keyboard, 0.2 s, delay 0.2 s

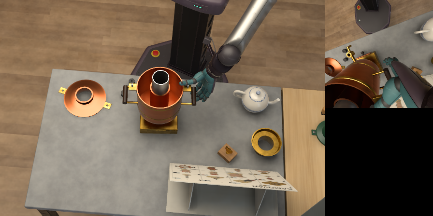R 132 1580 825, -83 39 -41, 33 92 22, 96, tips 16 -36 107, 21 130 107, 4 130 108, -12 130 105, -31 125 84. Base. Camera 2571, 3 90 43, 100 -3 0

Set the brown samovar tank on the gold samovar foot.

> d18 r16 w2
